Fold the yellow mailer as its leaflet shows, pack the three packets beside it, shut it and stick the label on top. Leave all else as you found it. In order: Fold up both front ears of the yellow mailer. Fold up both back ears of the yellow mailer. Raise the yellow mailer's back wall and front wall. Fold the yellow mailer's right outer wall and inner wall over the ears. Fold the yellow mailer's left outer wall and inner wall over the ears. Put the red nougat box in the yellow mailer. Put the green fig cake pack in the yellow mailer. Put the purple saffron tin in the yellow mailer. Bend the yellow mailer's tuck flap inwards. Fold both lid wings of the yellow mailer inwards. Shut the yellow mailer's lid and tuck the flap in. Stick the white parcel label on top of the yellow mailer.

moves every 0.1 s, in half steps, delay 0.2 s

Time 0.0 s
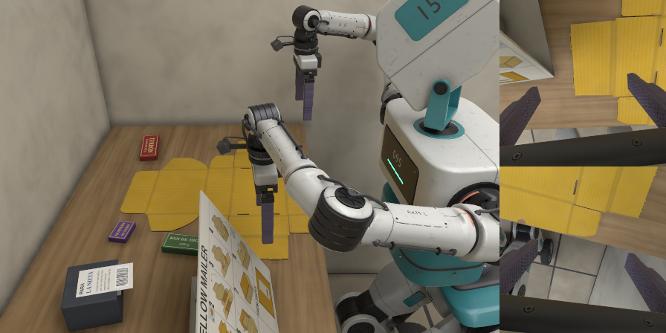C533 R535655571500600500492500600128e601609600 L503676464500600500492500600128e532618395

hold
R500496500 L500496500
R500486500e500486500 L500486500e500486500
R500472500e500472500 L500472500e500470500
R500460500e500462500 L500460500e500462500
R500452500e499456497 L500452500e500458500
R500452500e499456497 L500452500e502458501
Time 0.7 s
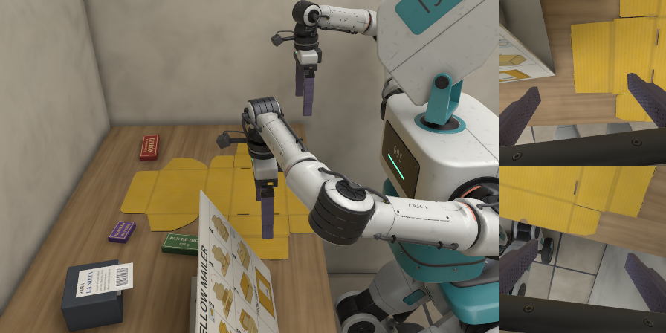C533 R535649571500600500492500600128e601603600 L503670464500600500492500600128e532612395

R500462500e500462500 L500462500e500462500
R500466500e500464500 L500466500e500462500
R500462500e500462500 L500464500e500462500
R500460500e500460500 L500460500e500462500
R500462500e500460500 L500460500e500462500
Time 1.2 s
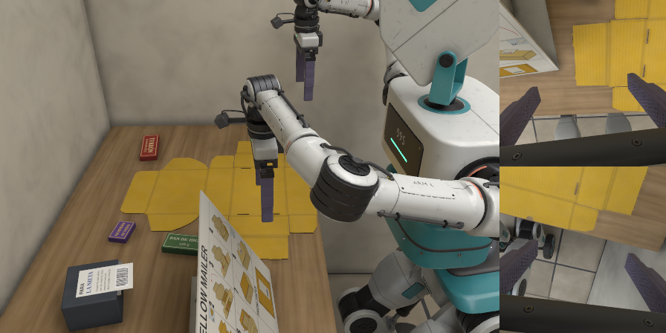C533 R535637571500600500492500600128e601592600 L503658464500600500492500600128e532601395

R500464500e500462500 L500464500e500462500
R500462500e500462500 L500464500e500462500
R500462500e499462502 L500462500e500462500
R500460500e499460502 L500460500e500460500
R500464500e499462502 L500464500e498462499
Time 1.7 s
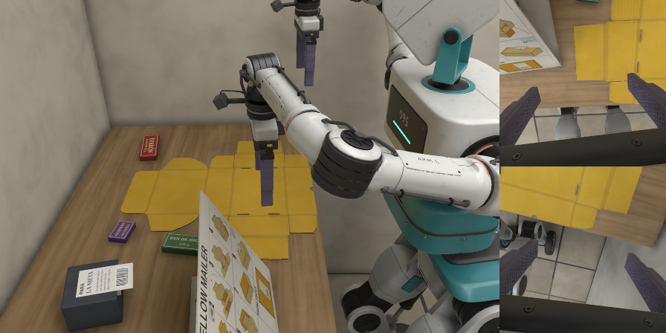C533 R535626571500600500492500600128e601581600 L503647464500600500492500600128e532590395

R500476500e501470503 L500476500e498468499
R500490500 L500490500
R500498500
hold
hold
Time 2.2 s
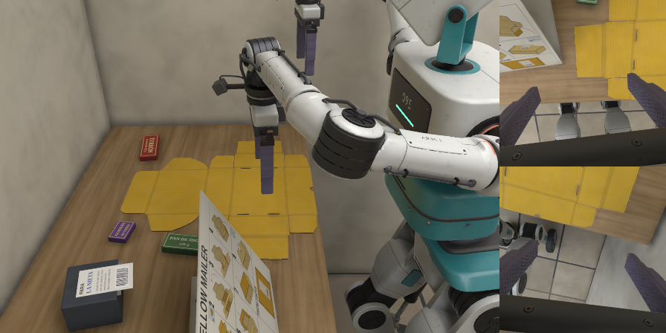C533 R535621571500600500492500600128e601575600 L503642464500600500492500600128e532584395

hold
L500498500
R500502500
R497506501497502501500
R496514500495504501500
R494522499492506502500
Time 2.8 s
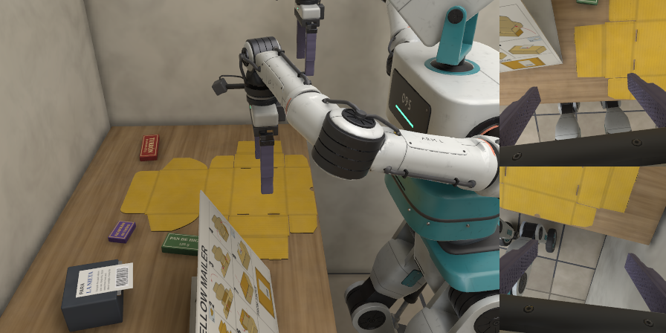C533 R535621571500600500493500600128e601575600 L503642464500600500492500600128e532584395

R491530495490506501500e493538515
R487538490487506502500e487550518
R482544484487506502500e484556518
R476550474485504502500e476562516
R472552462485502502500e467564513
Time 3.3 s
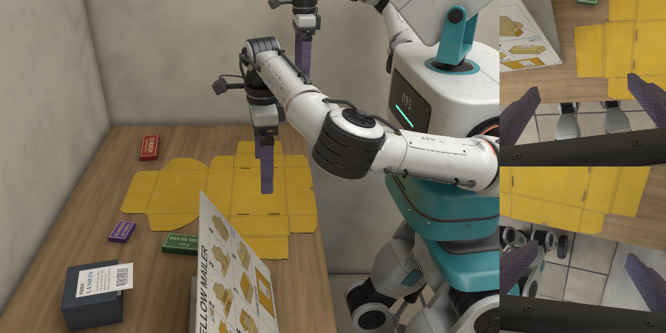C533 R533629569498599490498510599128e600584604 L503642464500600500492500600128e532584395

R467552450486500501500e454564510
R464550439487498499500e445560506
R465546427490494501500e437554497
R464540417492490502500e430546493 Le500502500
R464534413496488502500e421534487
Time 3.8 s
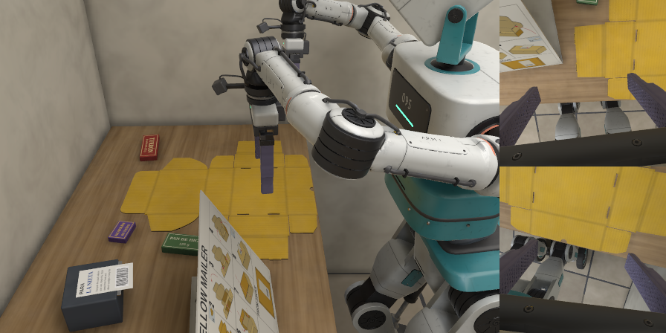C533 R524644556498597477498523597128e589601606 L503642464500600500492500600128e532584395

R464526408500486504500e415520479
R470524410503484507500e419508475
R478518417508482507500e421496469
R481512423509484508500e426488467
R485510432511486509500e434478467
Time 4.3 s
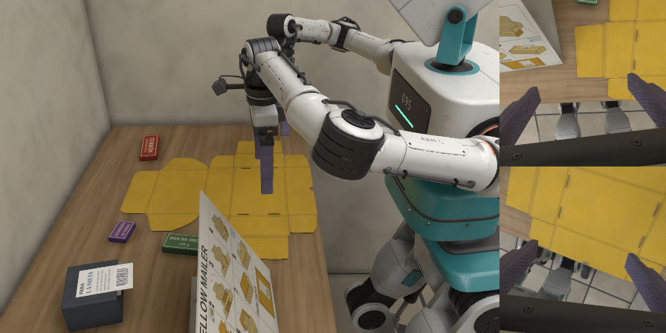C533 R515652529498597477482522596128e562609599 L503642464500600500492500600128e532584395

R486508445513486510500e442472465 Le501504498
R490506454514488511500e451468466
R493506465513490510500e460468466
R492504474511490509500e470470472
R492502481509492508500e479474480
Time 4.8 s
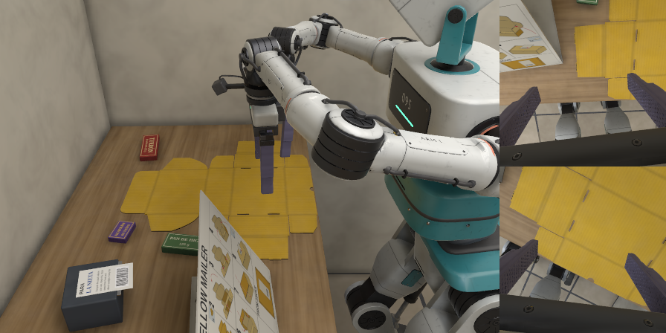C533 R512655514491599490469507595128e547601589 L503642464500600500492500600128e532584395

R496500488508496507500e484482483
R499500495505498503500e490488489
R499500497
hold
hold
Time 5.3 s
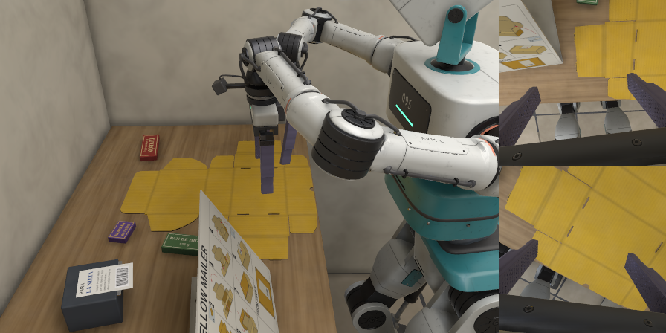C533 R510655511487599496465500594128e543596585 L503642464500600500492500600128e532584395

R500500500
hold
B499500495
B497500483
B493500469
R502500504 L502500504 B490500455
L502498504 B488501444
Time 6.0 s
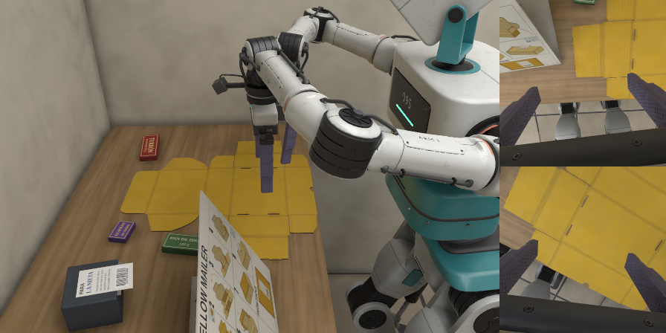C533 R513655515487599496469500595128e550596589 L503642468500600500496500600128e529584399

B487501436
R500500500 B486501431
B486501430
B486501432
L500500500 B487501437
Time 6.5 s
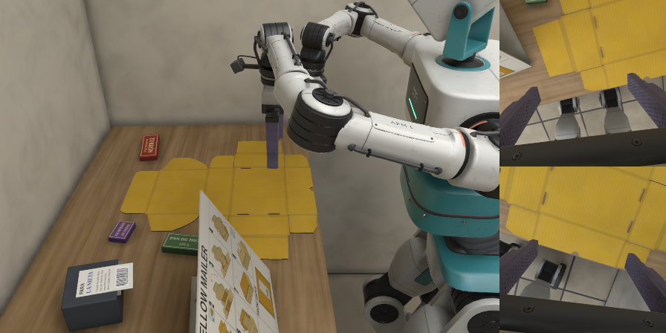C533 R533655537486599499492500600128e589597600 L513642493500600500519500598128e522584422

B488501445
B491500456
B494500469
L498502499 B497500483
R497500498 L497502498 B503500498
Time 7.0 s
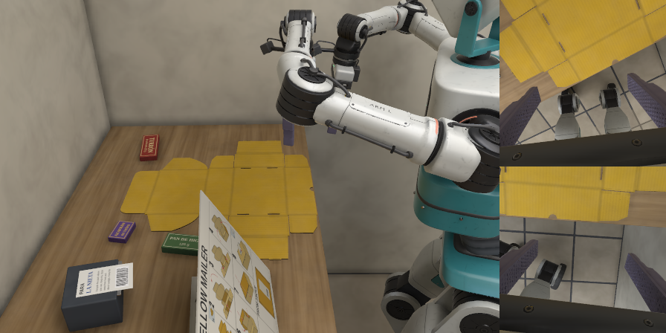C533 R556655552486599502513500599128e620597602 L527641514500600500539500592128e520584440

B516500510
B532501520
B545501526
L494502499 B550501528
B547501527
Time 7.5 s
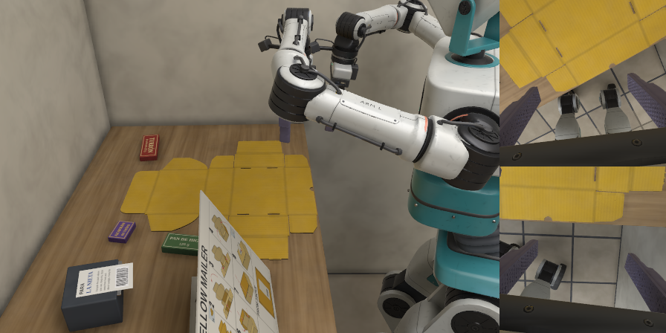C533 R549655553486599502512500599128e611597605 L521641515499600500538500592128e515584440

R501500498 B537501522
B522500513
R504498500 L504498500
hold
hold
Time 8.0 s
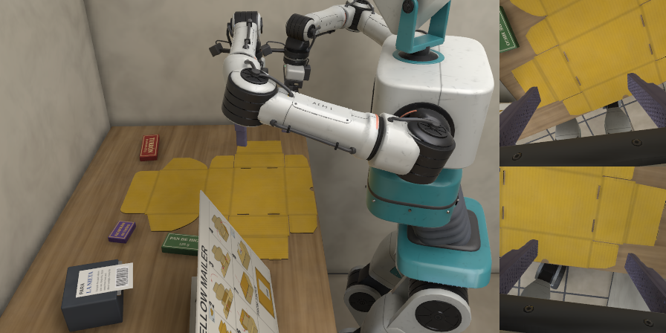C533 R519655554487599500503500600128e577597611 L495642513500600500530500595128e496584439

hold
hold
hold
hold
R489530526500500500460 L498514473506484509460
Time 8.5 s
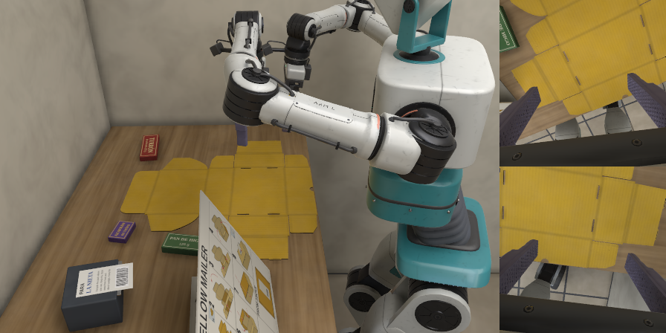C533 R521655554486599500503500600128e579597611 L496642513500600500530500595128e497584439

R480558553500500500460 L495530443510466518460
R480560556500500500460 L494540424512458523460
R483550548 L495542415511454528500
R490528529500500500460 L495540415510454527461
R498508508500500500470 L495536422506456525500
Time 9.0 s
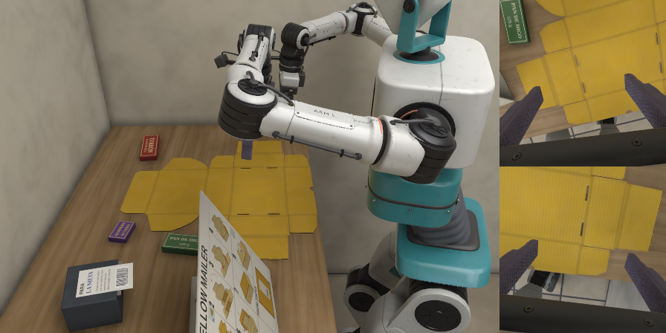C533 R517664563487599500503500600122e582601613 L495647503487599505510496599109e495585425

R500500500 L495530434504464521500e506496466
L497522447501472517500
L499512471499484509500
hold
hold
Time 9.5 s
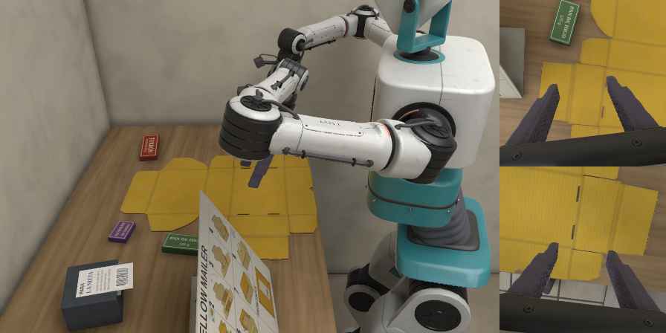C533 R516668567487599500502500600070e584603613 L494656483463593503475487596070e497585410

hold
hold
hold
R511522516501500498460 L526530495498508492460
R523544532501500494460 L555564491495516481460
R531560542501500491460 L569582490494520475460
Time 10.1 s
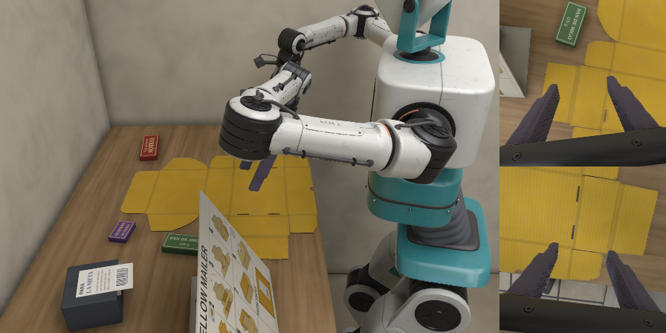C533 R516669567486599500502500600070e585604614 L495657482463593501473488596070e496586410

R534566548500500488460 L578588491493522473500e490548505
R536568549500500488460 L582590489493524473460e492550509
R534566548502500489470e524512503 L580588488493524473470e494556510
R528560538502500492500 L572584490495520474500e496558511
R521554527501500494500e511506502 L558576493496516479500e497550512
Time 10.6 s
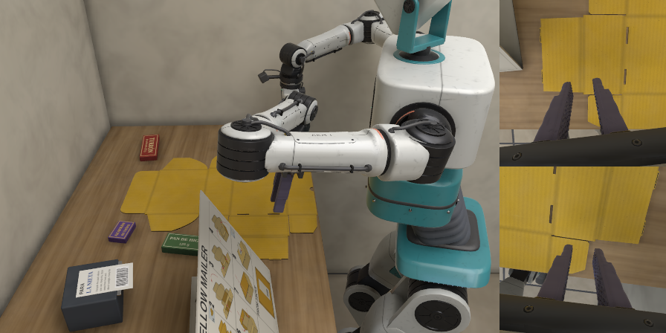C533 R524684578495600501502499600030e592608615 L513679480484599501490498599030e494597412

R511548513e498510499 L535564496497510486500
R502538504e497514498 L513552498
R500532500 L503540499
R498526499 L500528500
R500516500 L500514500
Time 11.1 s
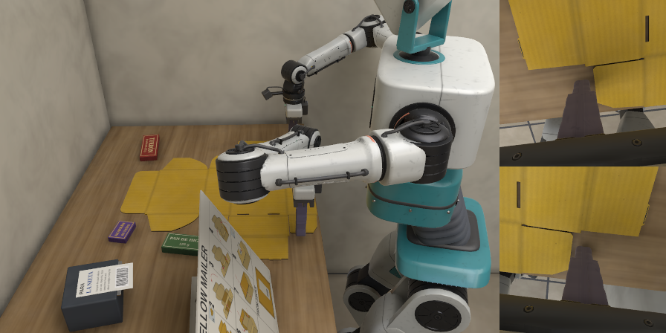C533 R529699584500600502502498600000e594612615 L526699478500600498503502600000e493611415

hold
hold
R501504491 L499504509
R500500484500502500500 L498500515
R502500478500504500500 L489500514500504500500
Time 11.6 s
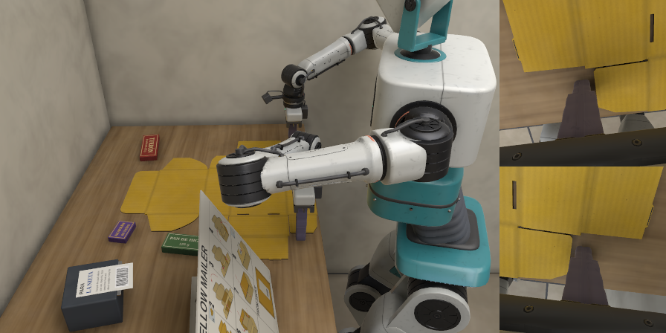C533 R529701584500600502502498600000e593612615 L526701478500600499503501600000e493611415

R504500481500508500500 L477498500500508500500
R506500483500510500500 L466498491500510500500
R508500479500512500500 L462500489500512500500
R507500481500512500500 L466500491499512502500
R506500483500510500500 L470498491499510502500
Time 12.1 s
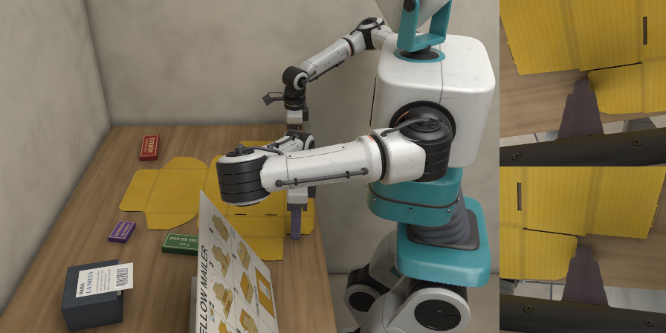C533 R530701581500600503508497600000e592613615 L522701478500600497508503600000e493611414

R503500488 L481498496
hold
L499500502
hold
L501500503
R498500499501500498500 L503500507497500501500
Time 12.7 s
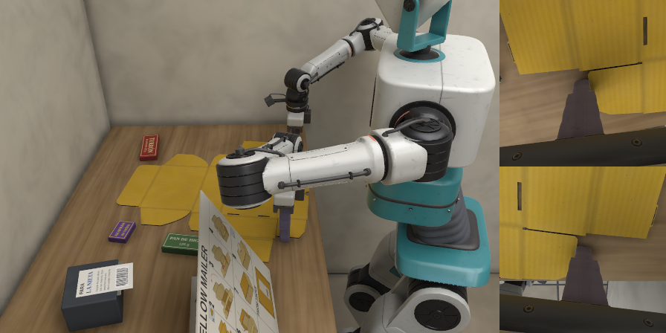C533 R531701578500600504514496599000e591613615 L516701476499600496514504599000e494609411

R498500499503500499500 L504498509
R498500499 L504492509
L503482507
L502472508505500499500
L502466513510500499500
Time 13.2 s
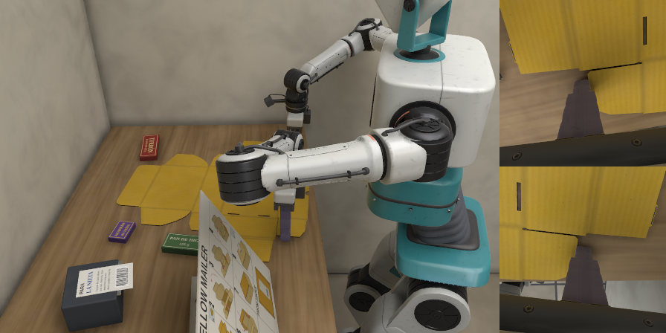C533 R531701578501600506515494599000e590613615 L516699477499600494514506599000e493608413

L502464520518500497500
L504462528526500495500
L507464539536500494500
L508470549541500494500e515502444
Re496496500 L510482560535500496500
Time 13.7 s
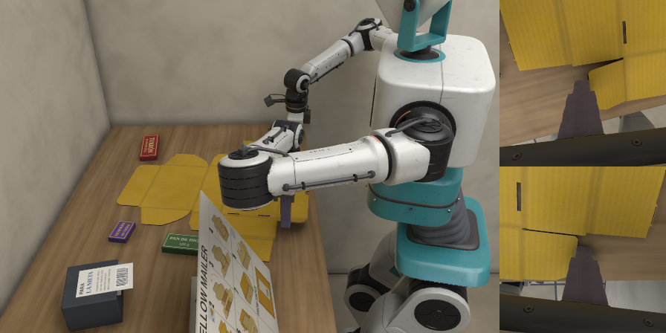C533 R531701578501600506515494599000e590613615 L517690481501600509514491599000e495606406

L510494565524500496500
L510504565516500496500
L509516562
L510530557504500500500
L508540549503500499500
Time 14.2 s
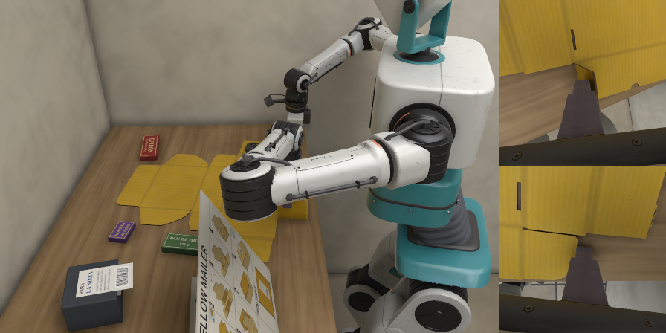C533 R531701578501600505514495599000e590613615 L519688497505594533513467593000e496609403

L506548536
L505546526
R499500497 L503530514
R500500493
R498494492
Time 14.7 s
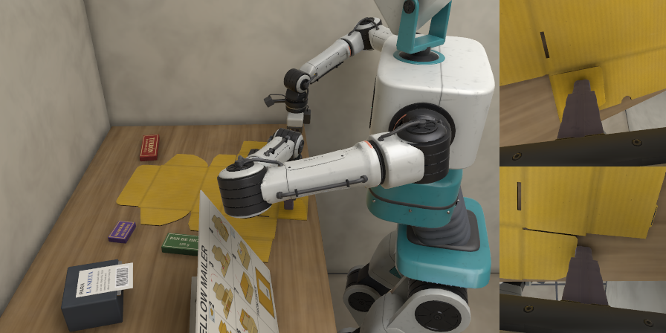C533 R531701578501600505514495599000e590613615 L521698508505594534513466593000e494617415

R498484492
R497472489495498501500
R498466485490498501500
R496464479480500502500
R494462471472500504500
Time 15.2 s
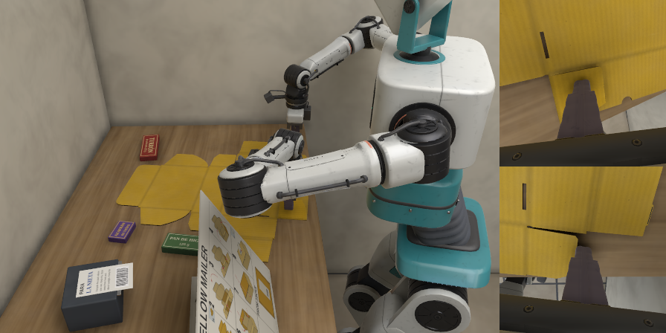C533 R531696577500600504514496599000e590612615 L521698508505594534513466593000e494618416

R494466459464500506500
R492472448461500507500
R490486435465500504500
R489494437474500505500
R489504437484500504500
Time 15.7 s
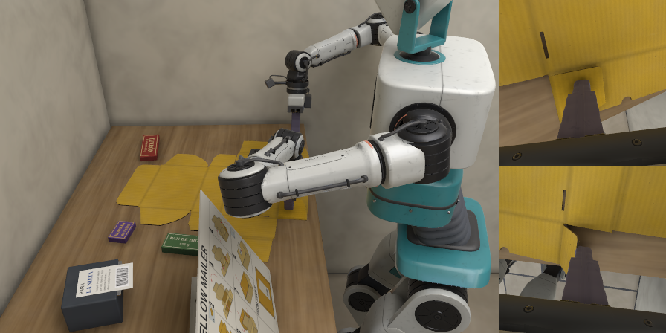C533 R529687566497596474514526595000e598610616 L521698508505594534513466593000e494618416

R490516440492500502500
R490530443
R492540451
R495548462
R495548474e476516493
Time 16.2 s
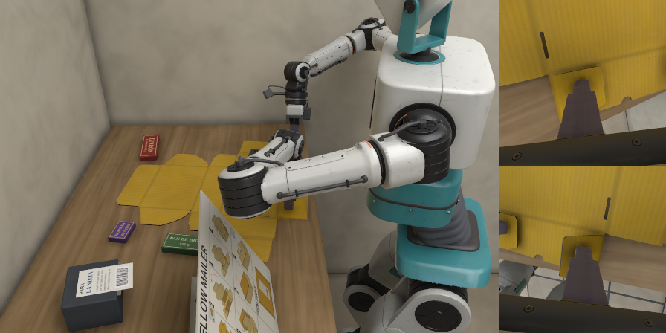C533 R527693550495594466513534593000e590614615 L521698508505594534513466593000e494618416

R498530487e483504494
R498504499e500500500 L499500497
R502468515e517488506 L498468485
R500430535500500500500e527470509 L490432466497500501500e498450464
R484414553511500497500 L468416453489500503500e500432465
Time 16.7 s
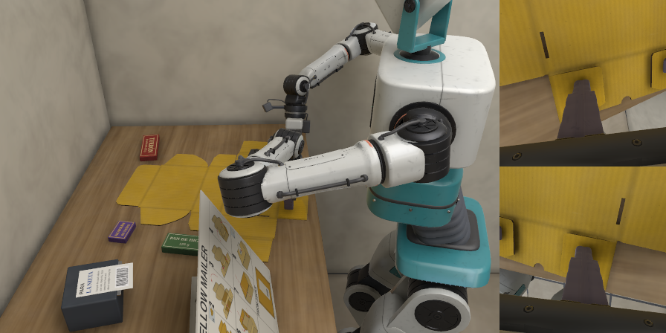C533 R526698547495594466513534593000e587616614 L521697507505594534513466593000e494617416

R463424569523500497500 L443422447479500504500
R439454578524500498500 L417452443474500505500
R424484580523500500500 L402482446477500507500
R413506578522500502500 L394506450480500509500
R410520576519500504500 L390520454483500509500
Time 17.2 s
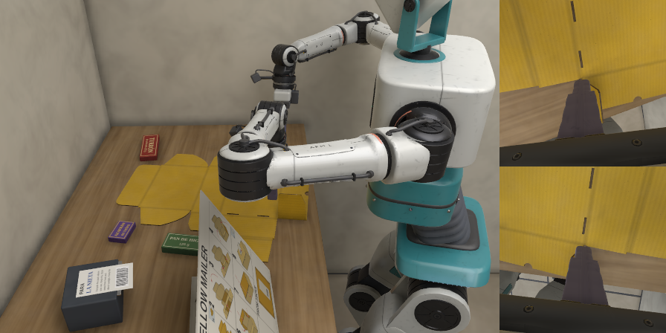C533 R514680566496598483514518597000e583607613 L503680492501598518514482597000e495602407

R409532574519502504500 L389530459485498510500e500502500
R409538566517502506500 L393536464485498510500e497502512
R413542551515500507500 L405540480488500509500
R423546535513500506500 L420544494490500508500
R438544521510500503500 L437540500493500508500
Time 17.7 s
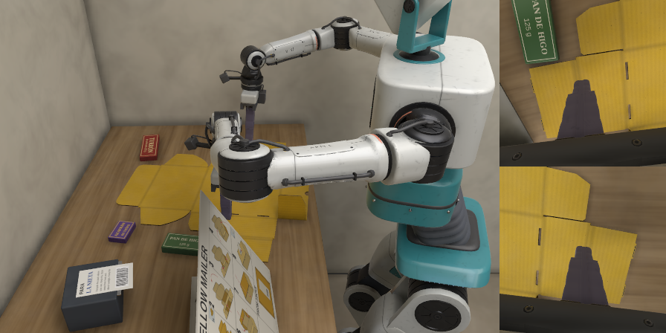C533 R489688584493600498514503599000e566610605 L474688482494600503514498599000e494603408

R455534513507500504500 L455530501497500505500
R475518506 L476516502
hold
hold
L502500501499500502500
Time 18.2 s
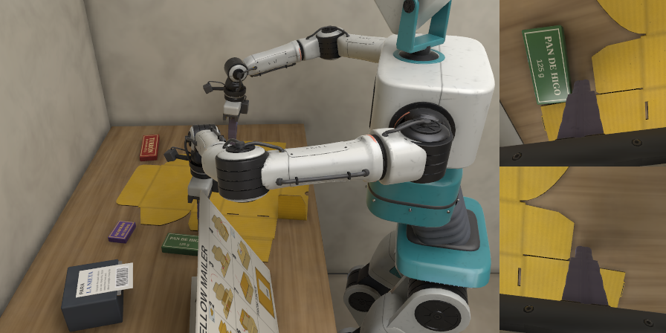C533 R479695587491600503514499599000e558614599 L464695482491600500514501599000e493607413

hold
L500500500
R500504500 L500502500
R500518500500500496500 L499518502500500496500
R499532497498500492500 L501532503500500493500
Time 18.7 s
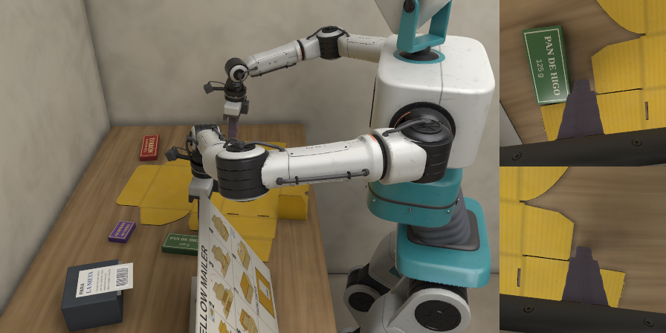C533 R479696587490599503514498599000e558614599 L464695482490599499514502599000e493607413

R499528497500500493500 L501528503500500493500
R499516497 L501516503
R498504487504500498500 L502504508496498500500
R496500479505502499500 L502500513493498500500
R497492486506500501500 L501500510495500501500
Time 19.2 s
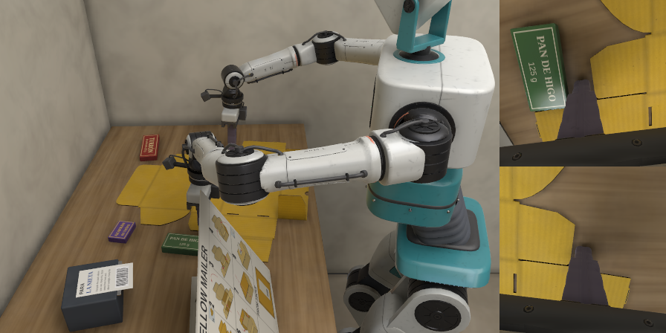C533 R479701586495600504514497599000e554617595 L464701483494600498514503599000e493611417

R500484493501500505500
R498474492495500509500
R497466486491498511500e520478521
R495462478484498511500e526482523
R494460471474498512500
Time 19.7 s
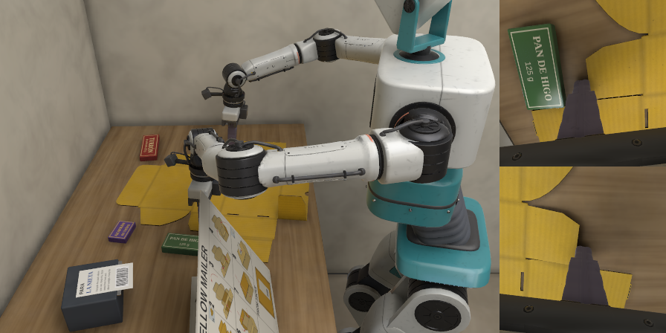C533 R479697585491599505515496599000e556615597 L464700483494600495514506599000e493611420

R492464460466496510500
R491470450463494508500
R489482437465494507500
R490498431472494504500
R490506435483498501500
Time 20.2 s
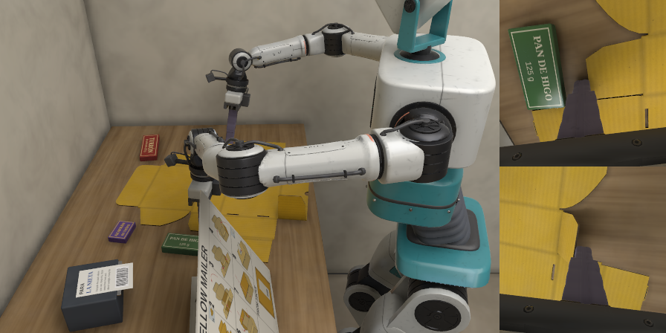C533 R477687574483596476510525596000e562614602 L464700484494600495514506599000e493611420

R489516437492500502500
R491528441
R492540451
R495548462
R495546474
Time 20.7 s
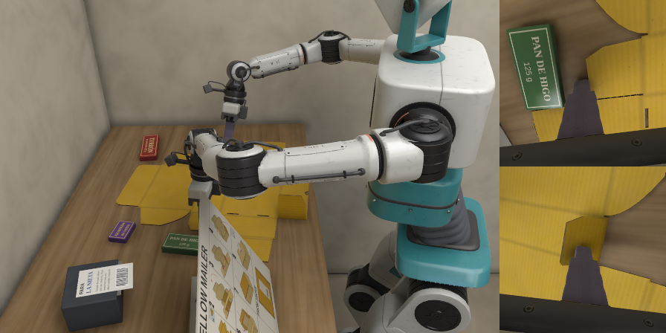C533 R475693557482593468509533594000e558619598 L464700484494600495514505599000e493611420

R497530486 L500502504
L500500507
L501492510502500501500
L501484510502500504500e499486497
L503474511508502507500e499478486
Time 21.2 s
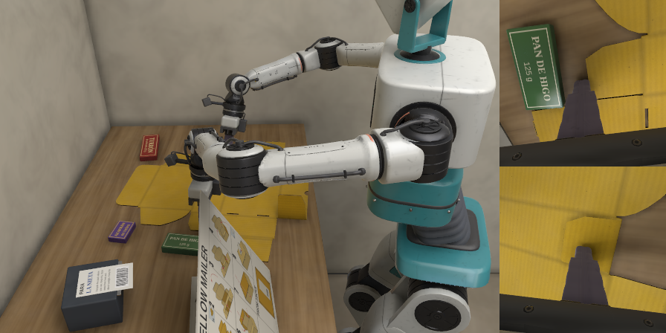C533 R474698554482593469509533594000e557621596 L464700484493600495513506599000e493610420

R500508496 L502466515512502507500
L503462523520502505500
L505460531528504503500
L505464543535506500500
L507470554540506496500
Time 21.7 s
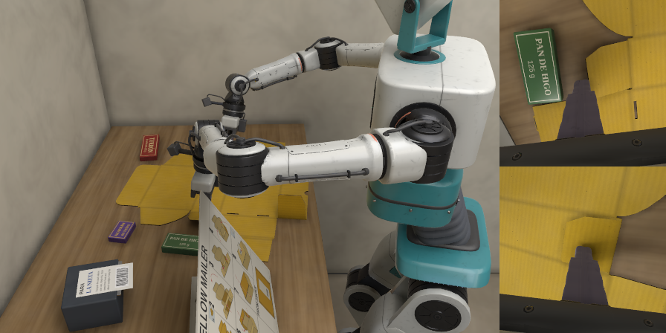C533 R474698554482593469509533594000e557622597 L464692486488599505514497599000e493606415

L510484565536506494500
L513502571526504495500
L509508566515502498500e495512527
L509516562508502498500
L508530556
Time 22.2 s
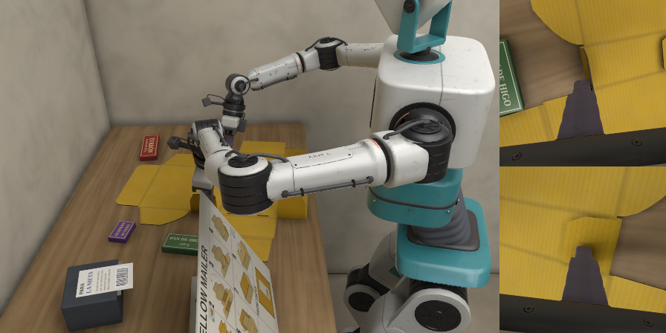C533 R474698554482593469509533594000e557622597 L467687501491594533518469593000e495609408

L507540551
L505548538
L502548527
L501530514
R503502499 L501504503
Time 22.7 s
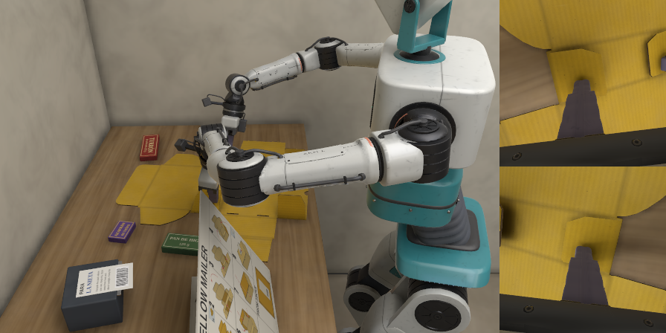C533 R474698554482593469509533594000e557622597 L468697514492593535518467593000e493615420

R503470514 L497468486e498478480
R506434529499500497500 L495434469500500500500e498458461
R507422539507500497500 L495424462494498499500
R509436536512500491500 L497436463486498496500
R508444537516502489500 L497444466481498496500
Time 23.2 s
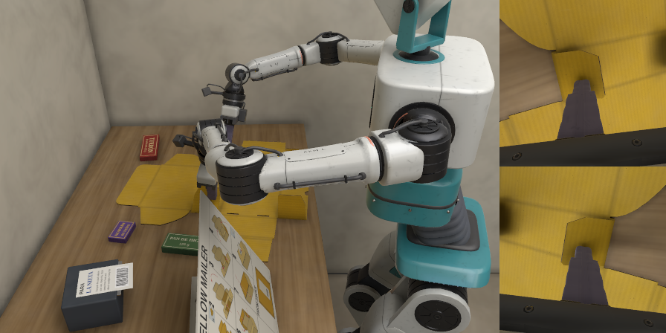C533 R475687559483594471509531595000e558616599 L468687510492594533517468593000e493610416

R514450527515502490500 L496448467480504498540
R548468494513502494500e520468517 L496466479486528503540
R585490463512502496500e540476531 L495488492493552508540
R602498447512500496500e542484530 L495500497496564511540
R605500442510500495500e535490523 L495502497494568513540
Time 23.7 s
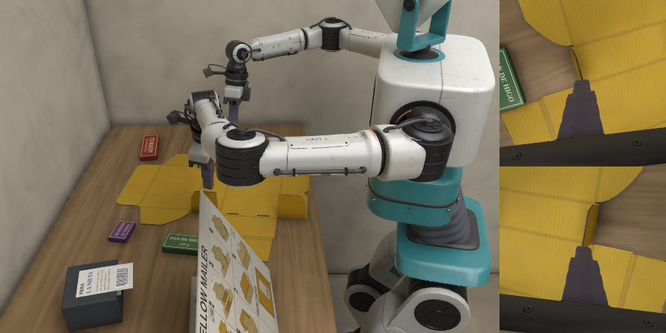C533 R483677562489598483512519597000e559608600 L467676503495598522531481593008e493602417

R606498440509500496500e529488518 L493498496496570514520
R608500441509500496500 L495498497497570512500
R609500440509500494500 L493500496496568511500
R607500439509502494500 L492500498494568513500e500498507
R600500434510502495500 L494500499496568514500e499494509
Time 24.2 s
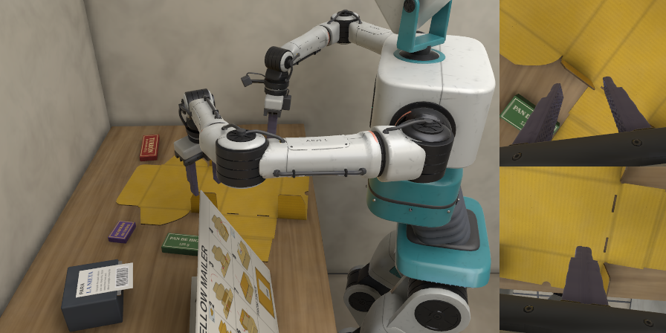C533 R515676545492599494513507599000e569604607 L465676502498598520586492550060e493604419

R592504425508500495500 L492498498497568512500
R564510405507500497500e422496448 L490500497496568511500
R536516391505500499500e397500419 L492500498494570513500
R520522381e394512396 L490502497494570513500
R513522382502500501500e407518388 L489504498496566511500
